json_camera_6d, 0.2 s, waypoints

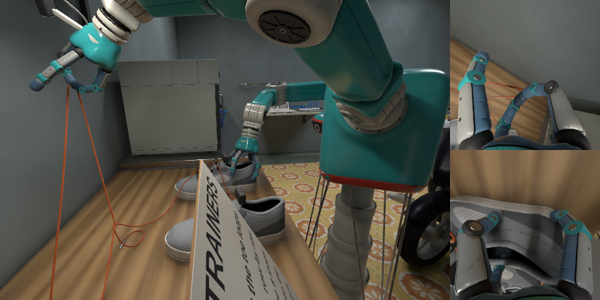R 55 82 758, -23 97 -1, 81 19 -56, 92, tips 0 -57 123, 59 0 123, 0 48 123, -54 0 123. L -302 -128 431, -70 66 26, -71 -69 -14, 0, tips 0 4 112, 76 0 122, 0 -5 112, -75 0 122. Base. Camera 364, -3 -95 -30
{"right": {"position": [0.055, 0.082, 0.758], "rotation": [0.538, 0.137, 0.832, 0.811, 0.186, -0.555], "gripper": 0.092, "thumb": [0.000, -0.057, 0.123], "index": [0.059, 0.000, 0.123], "middle": [0.000, 0.048, 0.123], "ring": [-0.054, 0.000, 0.123]}, "left": {"position": [-0.302, -0.128, 0.431], "rotation": [-0.085, 0.288, -0.954, -0.709, -0.690, -0.145], "gripper": 0.000, "thumb": [0.000, 0.004, 0.112], "index": [0.076, 0.000, 0.122], "middle": [0.000, -0.005, 0.112], "ring": [-0.075, 0.000, 0.122]}, "base": [0.000, 0.000, 0.000]}

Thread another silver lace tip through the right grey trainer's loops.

{"right": {"position": [0.055, 0.083, 0.758], "rotation": [0.540, 0.140, 0.830, 0.811, 0.176, -0.557], "gripper": 0.077, "thumb": [0.000, -0.021, 0.118], "index": [0.012, -0.013, 0.115], "middle": [-0.004, 0.014, 0.115], "ring": [-0.006, -0.013, 0.109]}, "left": {"position": [-0.302, -0.156, 0.430], "rotation": [-0.057, 0.289, -0.956, -0.620, -0.760, -0.193], "gripper": 0.000, "thumb": [0.000, -0.014, 0.093], "index": [0.076, 0.000, 0.121], "middle": [0.000, 0.020, 0.084], "ring": [-0.075, 0.000, 0.122]}, "base": [0.000, 0.000, 0.000]}
